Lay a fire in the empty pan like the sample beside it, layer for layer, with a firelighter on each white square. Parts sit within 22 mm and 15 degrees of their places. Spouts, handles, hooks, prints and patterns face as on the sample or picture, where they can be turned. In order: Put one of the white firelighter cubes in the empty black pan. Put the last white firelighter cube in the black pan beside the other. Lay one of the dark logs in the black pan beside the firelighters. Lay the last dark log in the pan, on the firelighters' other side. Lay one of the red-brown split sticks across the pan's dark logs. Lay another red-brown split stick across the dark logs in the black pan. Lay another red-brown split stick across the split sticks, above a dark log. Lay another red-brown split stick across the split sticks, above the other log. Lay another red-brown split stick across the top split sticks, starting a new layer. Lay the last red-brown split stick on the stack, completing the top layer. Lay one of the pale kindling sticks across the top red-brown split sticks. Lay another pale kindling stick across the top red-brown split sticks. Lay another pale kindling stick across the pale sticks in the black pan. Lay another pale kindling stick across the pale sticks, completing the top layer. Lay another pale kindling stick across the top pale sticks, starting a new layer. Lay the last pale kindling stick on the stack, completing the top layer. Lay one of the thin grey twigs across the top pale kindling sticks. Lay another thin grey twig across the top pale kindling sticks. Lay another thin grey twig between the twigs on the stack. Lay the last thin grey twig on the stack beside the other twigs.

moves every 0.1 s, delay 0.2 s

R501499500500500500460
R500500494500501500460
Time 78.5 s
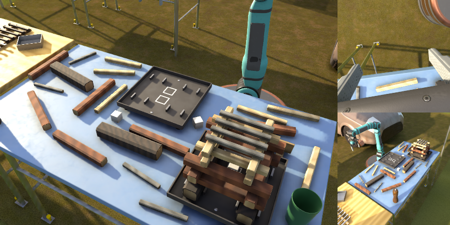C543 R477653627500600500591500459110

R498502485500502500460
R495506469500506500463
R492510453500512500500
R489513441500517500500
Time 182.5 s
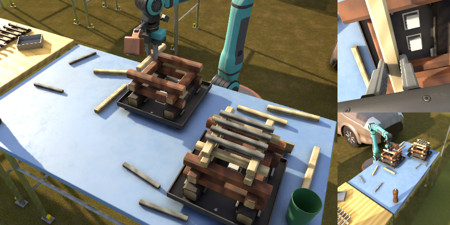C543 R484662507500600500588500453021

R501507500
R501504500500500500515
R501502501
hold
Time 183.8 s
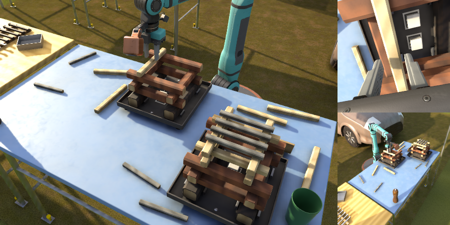C543 R483660507500600500588500453036

R439501492
R434512492500502500506
R435522492
R439530493
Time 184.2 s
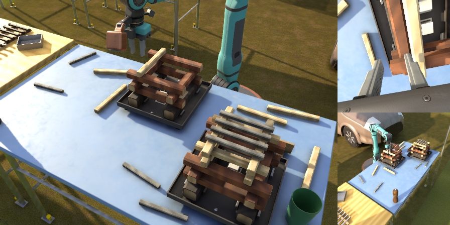C543 R467656504500600500588500452036

R446541494500501501500
R454549495500502501500
R465557496
R475562497500502501500
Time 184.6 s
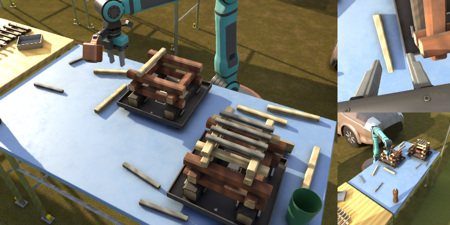C543 R446667502500600500587500450042

R485564498
R491561499
R496549500500501500500
R499536500
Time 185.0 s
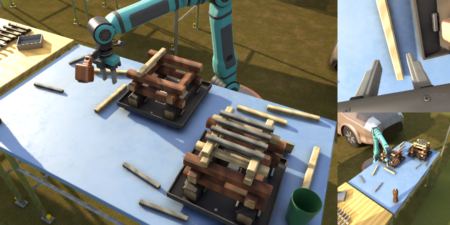C543 R437689500500600500586500449042

R500520500
hold
R501501501
hold
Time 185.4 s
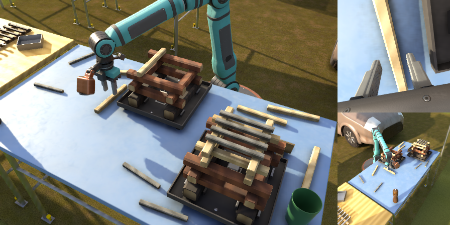C543 R436701500500600500585500448042

hold
hold
hold
R502498500
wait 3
R501505501
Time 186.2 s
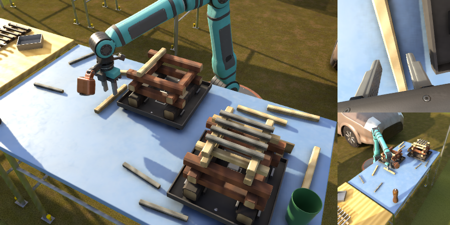C543 R436701500500600500585500448042

R501513501
R501521501
R501523500
R501519500
R501513500
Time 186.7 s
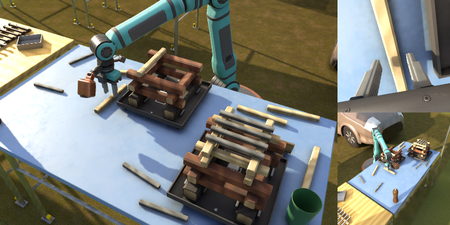C543 R436705500500600500585500448042

hold
hold
hold
R501499500500500501460
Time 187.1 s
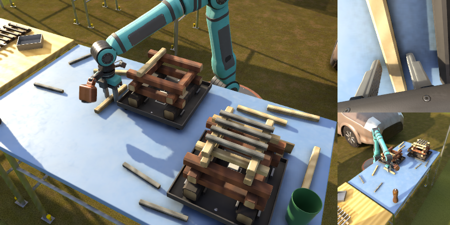C543 R436711500500600500585500448042

R501499500500500501460
R501499501500500500470
hold
R501497501
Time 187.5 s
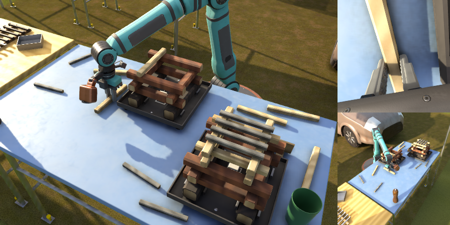C543 R436711500500600500585500448021

R501489500
R501478500
R502462500
R503448501
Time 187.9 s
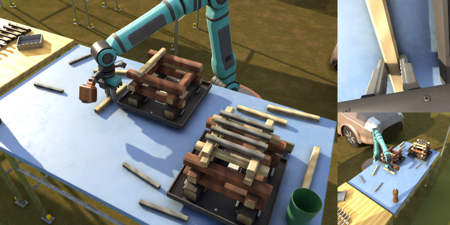C543 R436710500500600500585500448021

R505437500500499501500
R508433500
R512434499500499500500
R518435498
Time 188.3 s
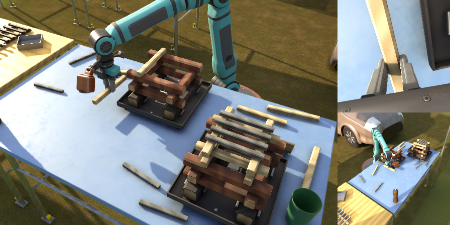C543 R436695500500600500585500448021

R526438497500499500500
R535442497500499500500
R544450496
R552458495500499500500
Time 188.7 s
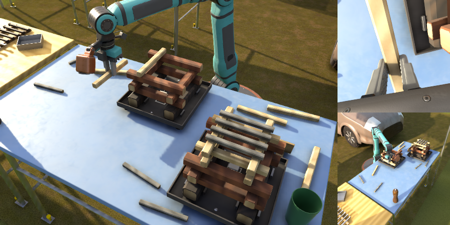C543 R441674500500600500586500449021

R558467494
R562474494
R564481493500499499500
R566486493
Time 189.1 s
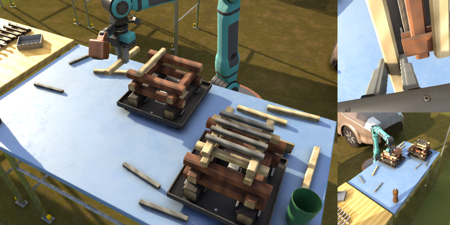C543 R458659498499600500587501450021

R567491493
R567493493499499500500
R568498493
R567502493
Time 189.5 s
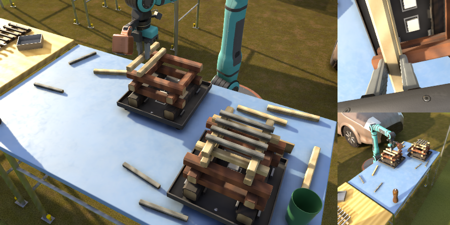C543 R479654496500600501587501451021

R562510493500499499500
R553516494
R537521496500499499500
R522521498
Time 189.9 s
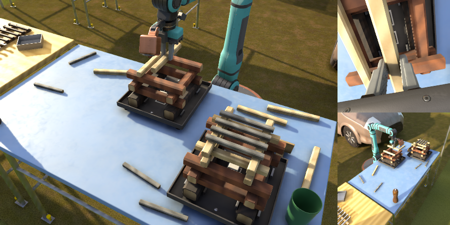C543 R502654493499600500588501452021

R510514500
hold
hold
hold
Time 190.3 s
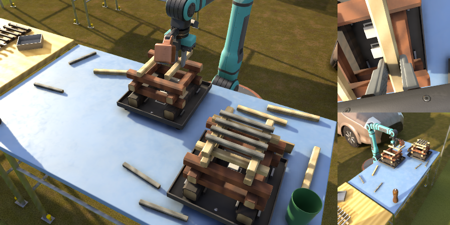C543 R511661492500600501588500453021

R500499501
hold
hold
hold
R500500501
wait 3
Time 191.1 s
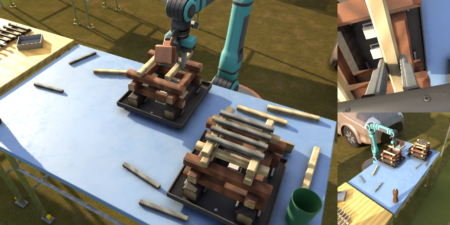C543 R511662492500600500588500453021

R501505501
R501512501
R500514501
R500512501
R500507501
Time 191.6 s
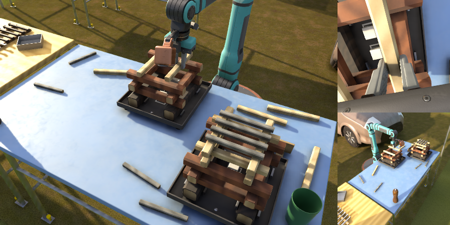C543 R511664492500600500588500453021

R501504501500500500515
hold
hold
hold
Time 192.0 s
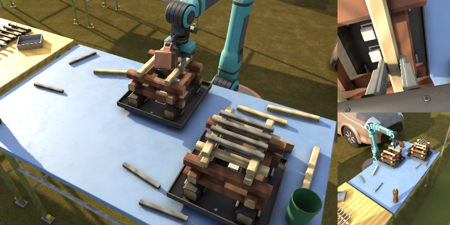C543 R511667492500600500588500452028

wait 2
R501489501
R501478500
R504462498
R509454494
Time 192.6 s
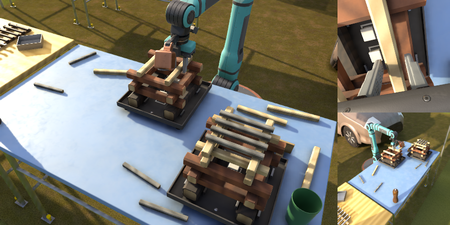C543 R511666492500600501588500452036

R522455486
R536465477500500500506
R548478468
R555488464
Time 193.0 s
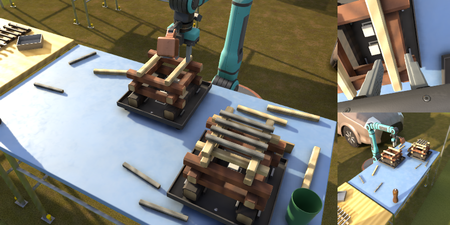C543 R515652489500600501588500452036

R557495462499501500500
R558500461
R558503461
R558505461
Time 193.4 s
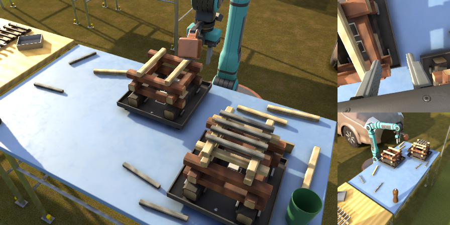C543 R533648477499600501588501452042

R558507461500501499500
R558508462
R558509461
R557510461
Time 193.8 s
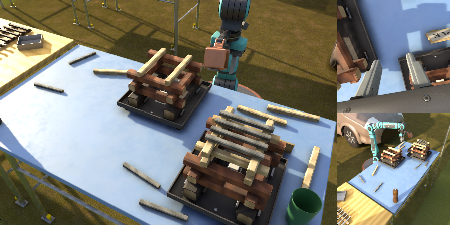C543 R553650463499600500587501451042

R557510461
R557512462
R557512462500501499500
R556514462
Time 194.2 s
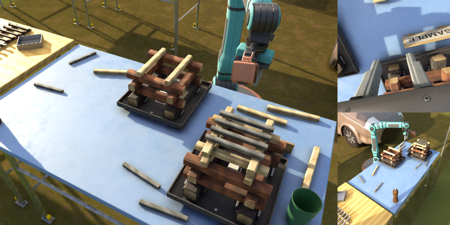C543 R572653450499600500587501451042

R556516462
R556517462499501500500
R555518463
R554520464
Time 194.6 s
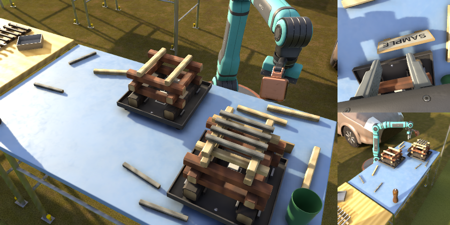C543 R591658437499600501587501450042

R553523464
R551527465
R549533467500501499500
R545539470
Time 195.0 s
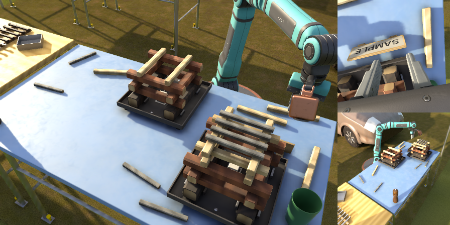C543 R610665424499600500586501450042

R539546475
R531553480
R521556486
R513556492
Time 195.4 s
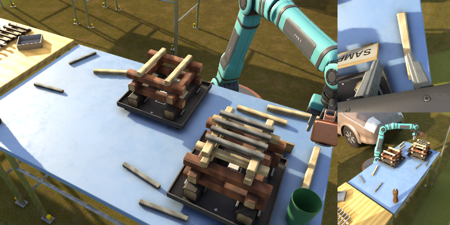C543 R625680414499600501586501449042

R506546497
R503534500
R501518501
R500508501
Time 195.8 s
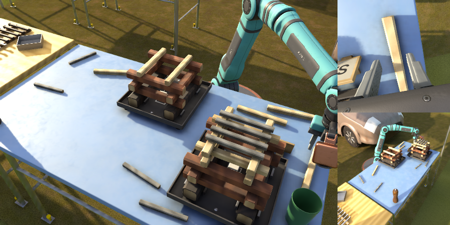C543 R629698411499600501586501449042

hold
R499499501500501500500
hold
hold
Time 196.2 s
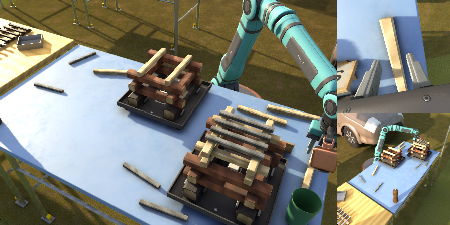C543 R630701411500600500586501449042

hold
hold
hold
R499497501
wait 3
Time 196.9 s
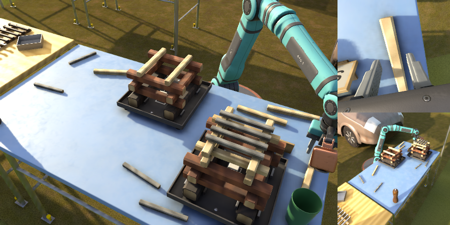C543 R629701411500600501586501448042

hold
R501506503
R503514504499501500500
R503521504
R502523503
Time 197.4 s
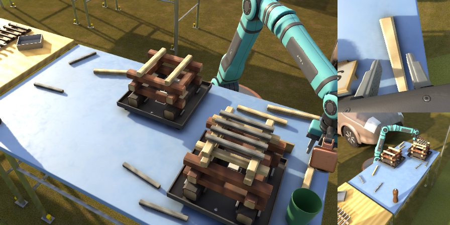C543 R630702411500600501586501448042

R500519502
R499513502
R499506501
hold
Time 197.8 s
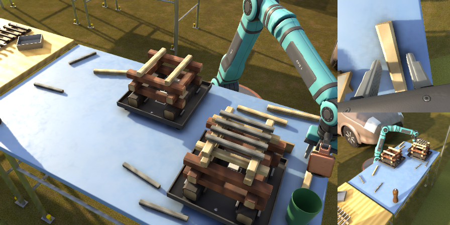C543 R630710411499600500585501448042

hold
R500498501500500500460
R500498502500500500460
R500498502500500500468
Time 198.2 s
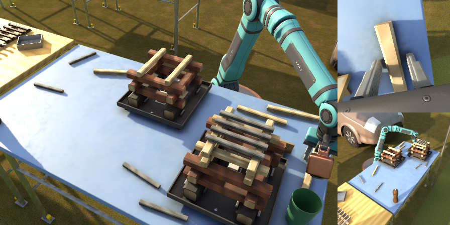C543 R630711411500600500585500448041

hold
R499497501
R500488502
R500477505
R502461515
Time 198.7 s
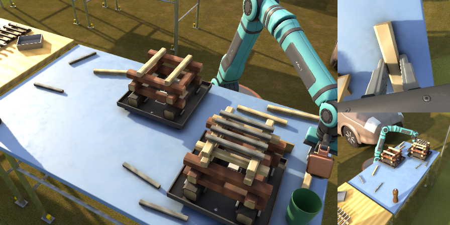C543 R630711412499600500585501448021

R502451527500501500500
R499448540500503500500
R493450549500507500500
R484456553500513500500
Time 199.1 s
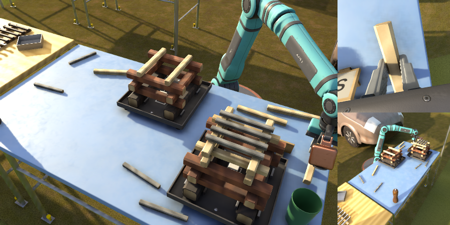C543 R631701415499600500585500447021

R475459553500518500500
R464463550501521500500
R456466545501523500500
R450469541501523500500
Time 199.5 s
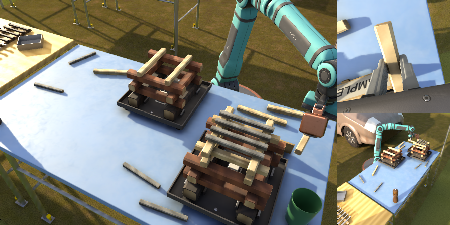C543 R627685432500600500578500437021

R445471536500523500500
R442472533500523501500
R439474529500524501500
R437476526500524501500
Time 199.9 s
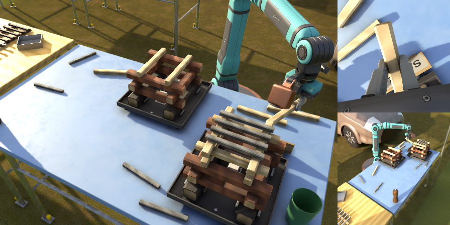C543 R611675446500600500558500419021

R435477524500523501500
R434478522500523501500
R433479521501523501500
R432480520501524501500
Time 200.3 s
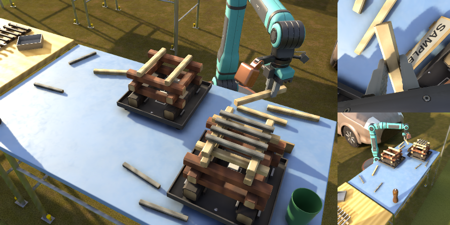C543 R590667455500600500533500406021

R432482518500524501500
R431483518500523501500
R431484517500523501500
R431485517500523501500
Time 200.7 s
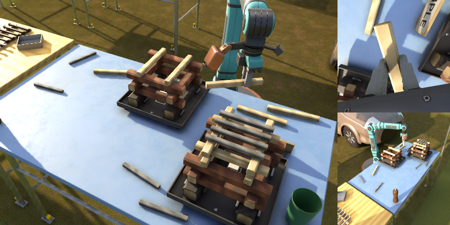C543 R568660462500600500506500400021

R431486517500524501500
R430488517500523501500
R429489518501523501500
R429492519501520500500
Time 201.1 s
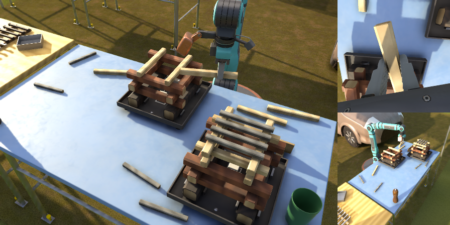C543 R545655467501600500479500402021

R430495519501515500500
R433499520500509501500
R439504519
R453508516
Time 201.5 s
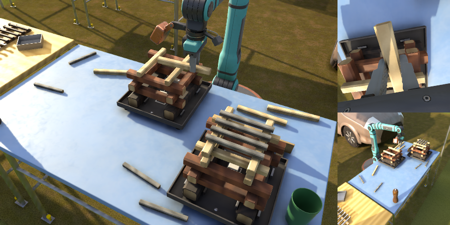C543 R521652473501600500456501410021

R468511512
R483509507
hold
R498501501
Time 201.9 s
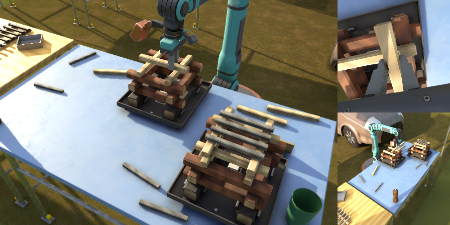C543 R504655478501600500453500412021

hold
hold
hold
hold
R502499500
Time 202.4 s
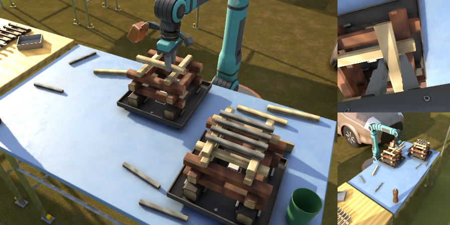C543 R502656479500600500453500412021

hold
hold
R501499501
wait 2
R496502503
R492506505
